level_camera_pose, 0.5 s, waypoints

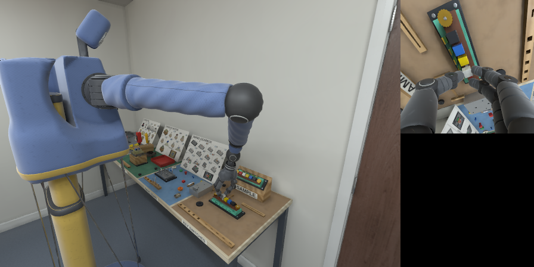R 130 637 988, -16 97 16, -95 -11 -30, 11, tips 0 -18 176, 15 17 177, -15 14 176. Base. Camera 720, 0 26 96, 100 1 0
R532659497484597516405489470011t500500500i500500500m500500500 B500500500

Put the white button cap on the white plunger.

R532661497484597516405489470000t500504498i500494498
